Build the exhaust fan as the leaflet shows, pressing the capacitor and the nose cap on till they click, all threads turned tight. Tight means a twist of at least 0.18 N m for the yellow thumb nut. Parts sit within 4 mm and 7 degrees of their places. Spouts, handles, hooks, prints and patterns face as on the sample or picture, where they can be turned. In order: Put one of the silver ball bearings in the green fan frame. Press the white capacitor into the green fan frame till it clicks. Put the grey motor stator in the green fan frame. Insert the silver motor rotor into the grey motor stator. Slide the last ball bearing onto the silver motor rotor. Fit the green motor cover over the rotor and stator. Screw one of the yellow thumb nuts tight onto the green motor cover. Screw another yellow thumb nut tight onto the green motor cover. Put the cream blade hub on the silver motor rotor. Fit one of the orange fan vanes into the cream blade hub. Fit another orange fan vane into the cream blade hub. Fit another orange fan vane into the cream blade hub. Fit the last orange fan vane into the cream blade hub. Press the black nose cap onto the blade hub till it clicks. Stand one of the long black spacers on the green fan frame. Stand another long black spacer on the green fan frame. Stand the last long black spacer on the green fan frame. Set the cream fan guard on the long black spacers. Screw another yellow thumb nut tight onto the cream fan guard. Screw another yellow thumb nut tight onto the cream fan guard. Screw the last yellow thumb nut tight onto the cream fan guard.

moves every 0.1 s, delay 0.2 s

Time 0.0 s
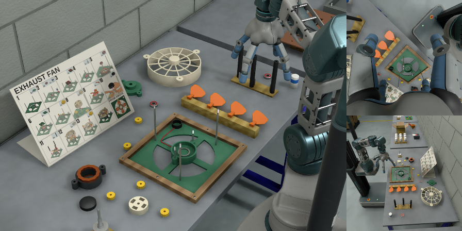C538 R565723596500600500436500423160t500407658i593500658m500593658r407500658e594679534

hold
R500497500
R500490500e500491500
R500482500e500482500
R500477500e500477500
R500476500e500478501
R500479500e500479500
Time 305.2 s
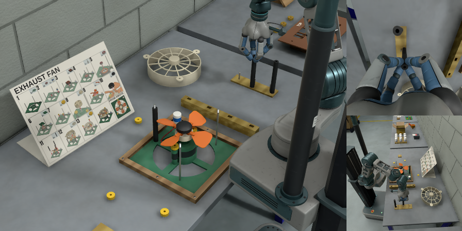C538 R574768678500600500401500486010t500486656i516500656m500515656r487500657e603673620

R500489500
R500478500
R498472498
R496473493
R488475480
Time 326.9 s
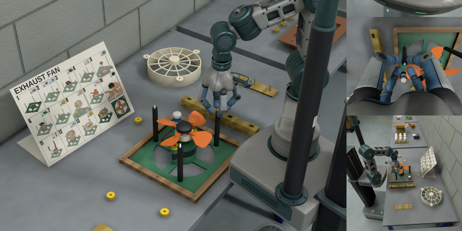C538 R535761595500600500401500485026t500478657i522500657m500523657r478500657e601666601

R487494542500498500500
R485503547
R484508550501498500500
R484509552501498500500
R484509552501498500500
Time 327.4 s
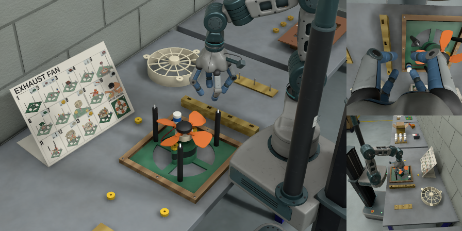C538 R528757615500600499402500482053t500464657i536500657m500536658r464500657e593667603

R483509552501498500500
R483509552501498501500e473512522
R483510552501498501500e475515524
R484510552501498501500
R483511552501498500500
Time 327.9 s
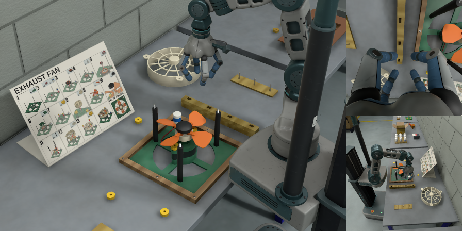C538 R520761639501600499402500479053t500464657i536500657m500536658r464500657e581670611

R483512551501498500500
R483512551501498501500
R483512551501498501500
R483514551501498500500
R483515550501498500500
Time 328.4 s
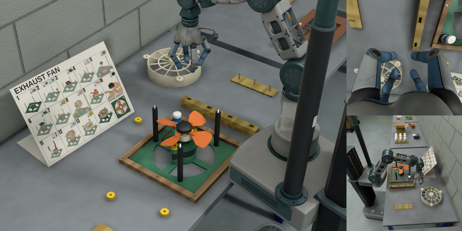C538 R512766667500600499403500475053t500464657i536500657m500536658r464500657e567679626

R483516550501498501500
R483517550501498501500
R483519549
R485520540502499500500
R489520529502499500500
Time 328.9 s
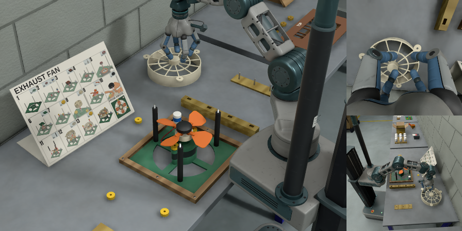C538 R504774694500600498404500471053t500464657i536500657m500536658r464500657e552695643

R493513515
hold
R498500501
hold
hold
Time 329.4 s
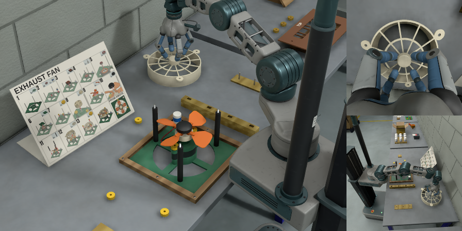C538 R499782707500600500405500470053t500464657i536500657m500536658r464500657e543709650

hold
hold
R500508500
R500515500
R500516500
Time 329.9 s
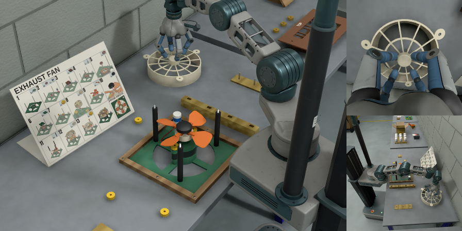C538 R499782707500600500405500470053t500464657i536500657m500536658r464500657e543709650

R499511500e502508501
R499506500e501505501
R500502500e501502500
hold
hold
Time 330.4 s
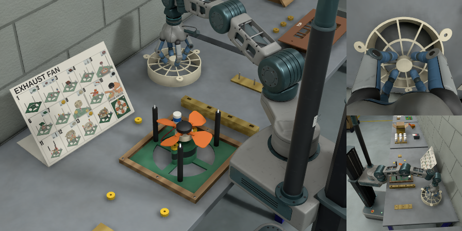C538 R499788707500600500405500470053t500464657i536500657m500536657r464500657e543712651

Rt500505500i495500500m500494500r506500500
Rt500511500i489500500m500488500r512500500
Rt500511500i489500500m500488500r512500500
Rt500502499i496500499m500495498r505500498
Rt500511494i483500492m500482491r517500491
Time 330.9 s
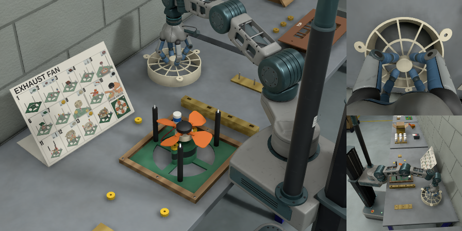C538 R499788707500600500405500470038t500472658i529500658m500528658r472500658e543712651

Rt500521488i468500481m500467480r532500480
Rt500527485i460500474m500460474r540500474
hold
hold
R500490493
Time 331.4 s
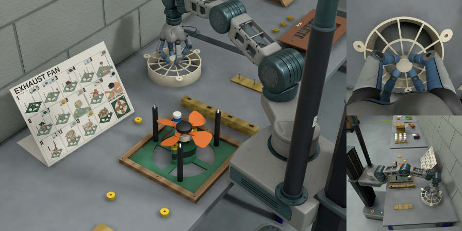C538 R499788707500600500405500470034t500473656i527500656m500526656r474500656e543712651

R501480484t500525487
R502474469500502500500
R503474458500503500500
R503475452499503500500
R504475450499503500500
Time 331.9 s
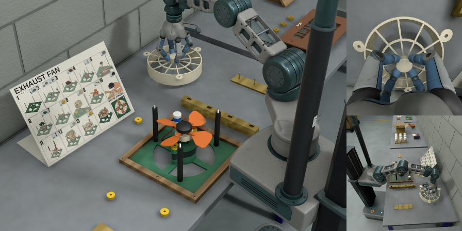C538 R500780698500600500404500472034t500473656i527500656m500526656r474500656e547704647

R504476450499504500500
R504476450499504500500
R503477450499503500500
R503477450499503499500
R503476450499503499500
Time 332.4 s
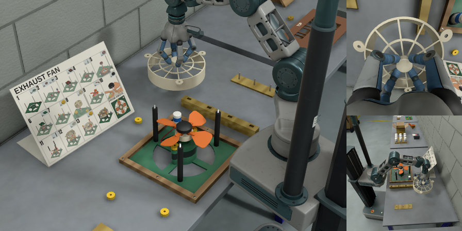C538 R502767672499600501402500478034t500473656i527500656m500526656r474500656e557685631

R503476451499504500500
R503476451499504500500
R503476450499503499500
R502477450499503499500
R503477450499503499500
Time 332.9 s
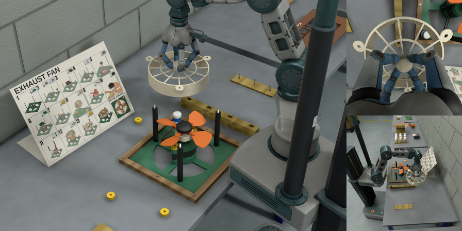C538 R503755646499600501401499484034t500473656i527500656m500526656r474500656e566674616

R503477451499503500500
R502479450499503500500
R502486448499504499500
R503494446499504499500
R503498446499504500500
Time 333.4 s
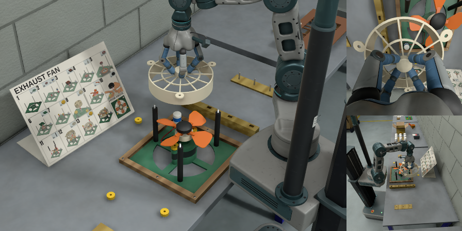C538 R505744620499600501400500490034t500473656i527500656m500526656r474500656e575668606

R503499446499503500500
R503503450499503500500
R502508455500503499500
R502513465500502499500
R501516474499502500500e495504494
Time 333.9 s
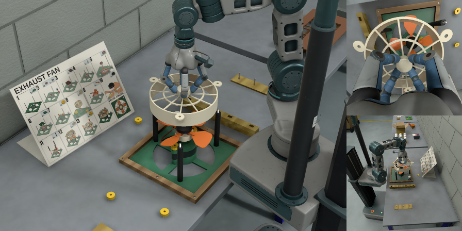C538 R507744592500600500400500497034t500473656i527500656m500526656r474500656e578667601

R501511487
R501504496
hold
hold
hold
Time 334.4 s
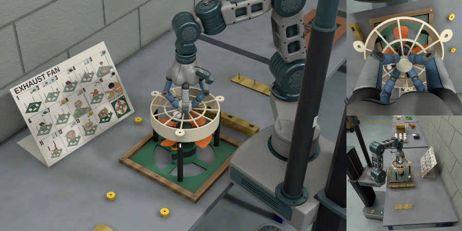C538 R507749583500600500400500500034t500473656i527500656m500526656r474500656e576668599

hold
hold
R499503500500498500500
R499507500500497500500
R499512500i461499474m501461474r538499476
R500515500
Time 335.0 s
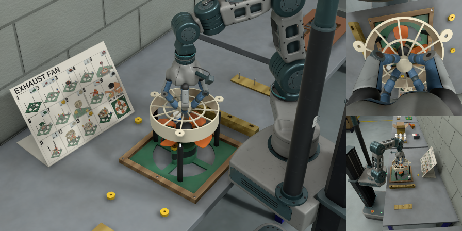C538 R507750583500600500400500498034t500473656i527500656m500526656r474500656e576668599

R501516500
R500515500
R500513501
R500510501
R501505500
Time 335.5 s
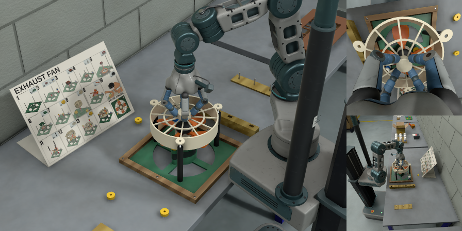C538 R507759583500600500400500497034t500473656i527500656m500526656r474500656e573669598

hold
hold
hold
R500502500
R500505500
R500506500
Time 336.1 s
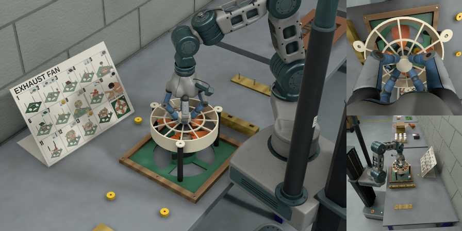C538 R507760583500600500400500497034t500473656i527500656m500526656r474500656e573669598

R500506500
hold
hold
hold
hold
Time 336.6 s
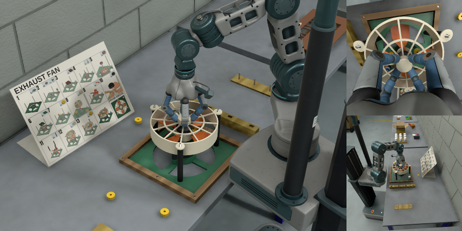C538 R507763583500600500400500497034t500473656i527500656m500526656r474500656e572669598

hold
Rt500513495i478499489m500478489r521499490
R500499500t500501500i500500501m500501500r500500499
Rt500498500i502500500m500502500r498500500
Rt500497500i503500500m500503500r497500500
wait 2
R499490501i501500500m500502500r498500500
R498481503t500502501i497500501m500497501r503500501
R490478511500499500500m500497501r503500501
R480483521t500502501
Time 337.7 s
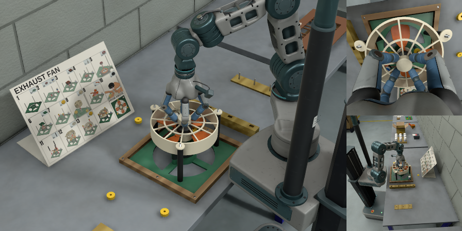C538 R507761583500600500400500497042t500469656i531500657m500530657r470500656e572669598

R471492530t500502500i496500499m500496499r503500499
R468499535500499500500t500509497i486500495m500486495r513500495
R466503538t500503499i495500498m500495498r505500498
R464504539501499500500t500499501i503500501m500503501r497500501
R465507538501499500500m500508503r493500503
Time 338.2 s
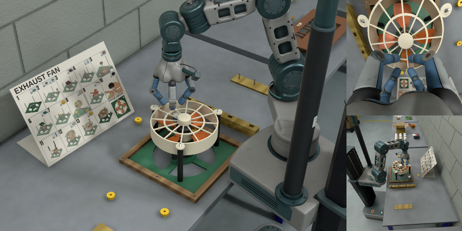C538 R494754597500600499400500495025t500476656i521500655m500521655r479500655e562671602

R467513535
R472525531500499501500
R476537526e473522512
R481545521501499501500
R484549518
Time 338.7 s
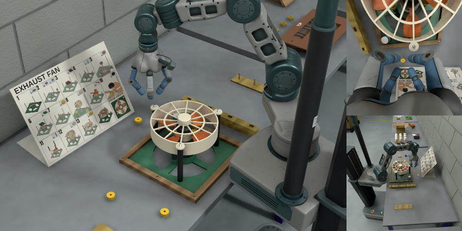C538 R477762615501600499400501494034t500473657i527500657m500527658r473500657e544680608

R485550516
R486550514
R489542512
R492532508
R495518504
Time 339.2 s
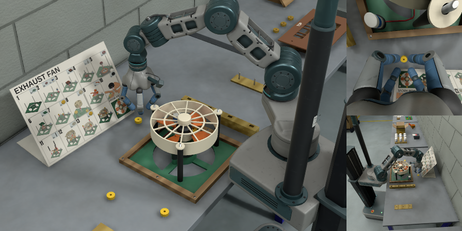C538 R470785624501600500400501493035t500473657i527500657m500527658r473500657e533690612

hold
hold
hold
hold
R501507500
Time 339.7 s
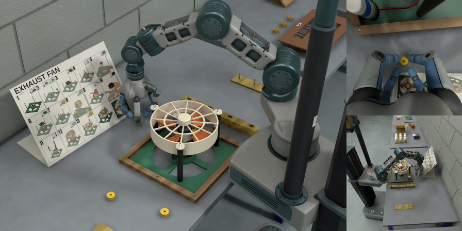C538 R467794626500600500400500493035t500473657i527500657m500527658r473500657e529694613

R501513500
R500514500
R500510500
R500506500
hold
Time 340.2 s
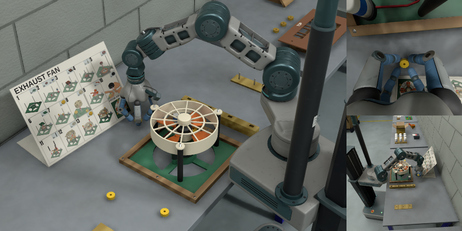C538 R467799626500600500400500493035t500473657i527500657m500527658r473500657e528697613

hold
hold
Rt500512500i489500500m500488500r512500500
hold
Rt500502499i497500499m500496499r503500499
Rt500504497i492500496m500491495r508500496
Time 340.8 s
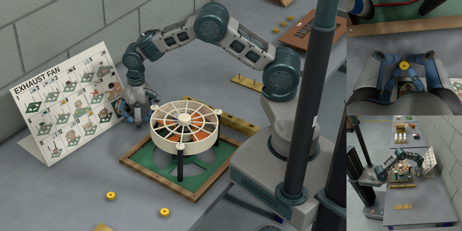C538 R467800626500600500400500493031t500475658i525500657m500525658r475500658e528697613

Rt500509494i485500492m500484491r515500491
Rt500513494i481500491m500481490r519500490
hold
Rt500511495i483500491r517500491
hold
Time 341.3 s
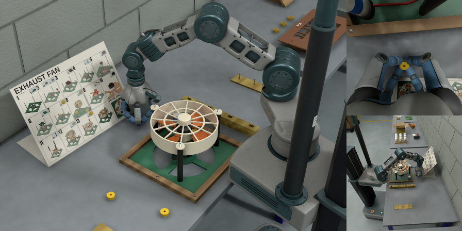C538 R468800626500600500400500493018t500482656i519500656m500519657r482500656e528697613

hold
R502486498500493500500
R503472495500485500500
R505459492500476500500
R507454490500469500500e520482494
R508453488500466500500
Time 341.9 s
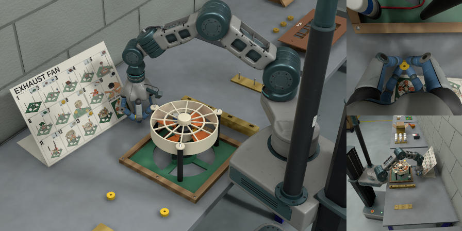C538 R468794625500600500402500483018t500482656i519500657m500519657r482500656e530694613

R508456488500464499500
R507466487500462499500
R507475486500461499500
R509480487500461499500
R508481487500461500500
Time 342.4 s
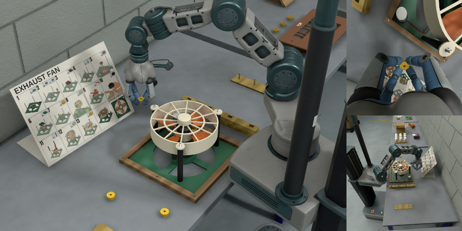C538 R472771619500600500431500428018t500482656i519500657m500519657r482500656e540684609

R508482487500461500500
R508482487500461500500
R508482487500461499500
R508484487500461499500
R508488486500460500500e510497495
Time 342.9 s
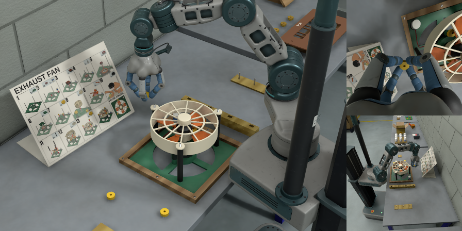C538 R477760612500600500502500400018t500482656i519500657m500519657r482500656e547678605

R509491487500460500500e510499496
R509493487500461499500
R508494487499462499500
R507496487499463500500
R507497489500466500500
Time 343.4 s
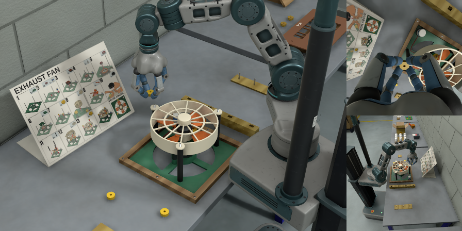C538 R481755605500600500563500422018t500482656i519500657m500519657r482500656e552676603

R505498493500479500500
hold
hold
R500500501500500500500t500510495i482499490m500482490r517499491
hold
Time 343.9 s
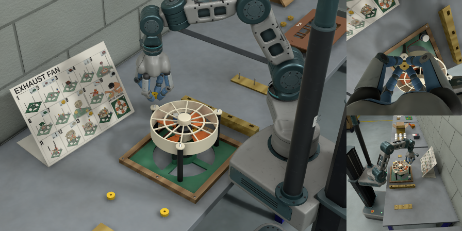C538 R484753601500600500591500459018t500482656i519500657m500519657r482500656e554675602

hold
R500504500
R500509500
R500513500
R500515500
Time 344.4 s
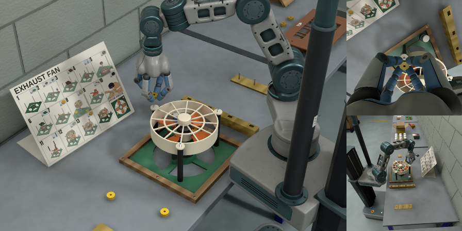C538 R484755601500600500591500459018t500482656i519500656m500519657r482500656e554675602

R500512500
R500509500
R500507500
R500506500
hold
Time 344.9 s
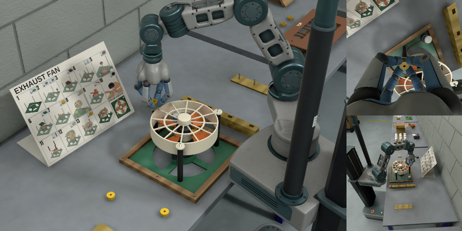C538 R483761601500600500591500459018t500482656i518500656m500519657r482500656e553676602

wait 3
Rt500509496i482499491r517499491
Ri482499491r517499491
Ri482499490r517499491
Ri482499490r517499491
R500501501500504500500i483499491m500483491r516499492
R500499500500524500500t500508496i484499491r515498492
R500498500500545500500i485498492m499484492r515498493
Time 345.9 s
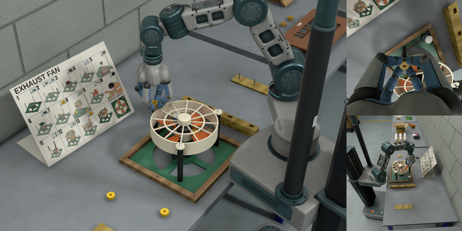C538 R484762601500600500590500457018t500482656i518500656m500519657r482500656e553676602

R500498500500556500500t500508497i485498492m499485493r514498493
R500498500500558500500i485498492r514498493e501503501
R500498500500559500500t500507497i486498493r514498493
R500498500500559500500i486498493m499486493r514498494
R500498500500559500500i486498493m499486493r514498494
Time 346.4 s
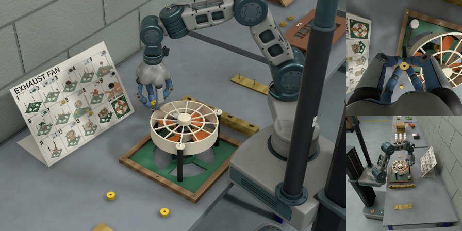C538 R484762601500600500517500401018t500481657i519500656m500519657r481500657e553677602

R500498500500558500500i486498493m499486493r513498494
R500499500500558500500i486498493m499486493r513498493
R500499500500559500500i486498493m499486493r513498493
R500498500500559500500i486498493m499486493r513498493
R500498500500558500500i486498493m499486493r513498493e500504501
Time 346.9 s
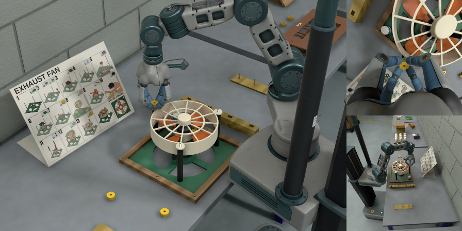C538 R484762601500600500421500438019t500481657i519500657m500519657r482500657e553676602

R500499500500558500500i486498493m499486493r513498493
R500499500500559500500i486498492m499486493r513498493
R500499500499559500500i486498493m499486493r513498493
R500498500500558500500i486498493m499486493r513498493
R500498500500558500500i486498493m499486493r513498493
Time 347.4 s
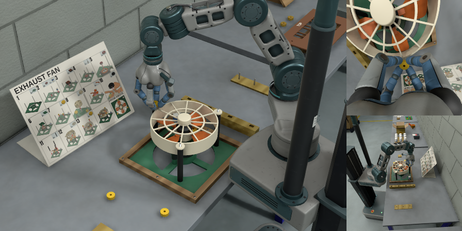C538 R484762601500600500404500530018t500481657i519500656m500519657r481500657e553676602

R500499500500559500500i486498492m499486493r513498493
R500498500500559501500i486498493m499486493r513498493
R500498500500558500500i486498493m499487493r513498493
R500499500500558500500i486498493m499487493r513498493e501503501
R500499500500559500500i486498493m499487493r513498493
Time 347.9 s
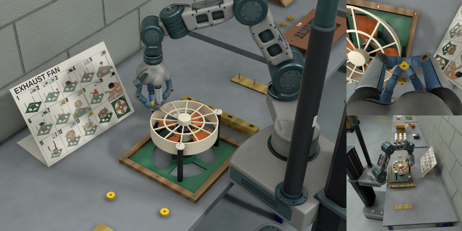C538 R484762601500600500480500598019t500481657i519500656m500519657r481500657e553676602

R500498500500559501500i486498493m499487493r514498493
R500499500500559500500i486498493r513497494
R500498500500558500500i486497493m499487494r514497494
R500498500500554500500i486497493m499487494r513497494
R500499500500535500500i486497493m499487494r514497493
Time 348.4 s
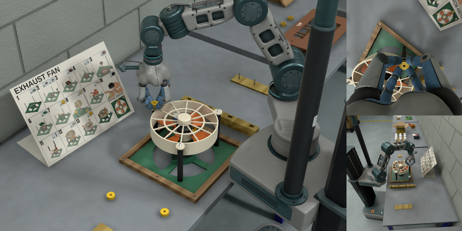C538 R484762601500600500583500556019t500481657i519500656m500519657r481500657e553676602

Ri486497493r514497493
R500499500500502500500i486497493r514497493
Ri486497493r514497493
Rt500506498i490498495m499490495r510498495
Rt500502499i496499498m500496498r504499498
R500498500500496500500t500499500i501500500m500501500r499500500
R500499500500475500500t500497500i503500500m500503500r497500500
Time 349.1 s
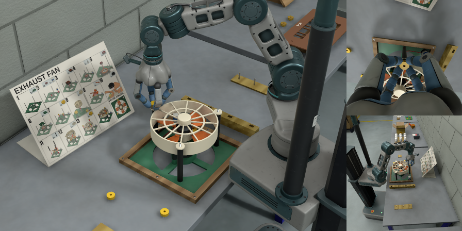C538 R483762601500600500596500528019t500481657i519500657m500519657r481500657e553676602

R500499500500453500500t500495500i505500500m500505500r495500500
R500500500500443500500t500492500i508500500m500508500r491500500
R500500500500440500500m500506500r493500500e500502500
R501500500500440500500r496500500
R501500500500440500500
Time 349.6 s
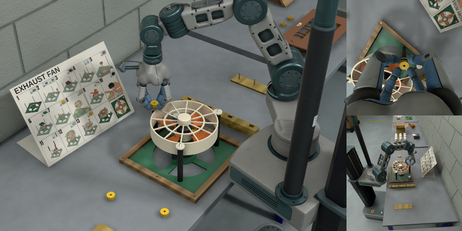C538 R483761601500600500548500588035t500473657i527500657m500527657r473500657e552676602

R500500500500440500500
R500500500500439500500
R500500501500440500500e501504501
R500500501500440500500
R500500500500440500500
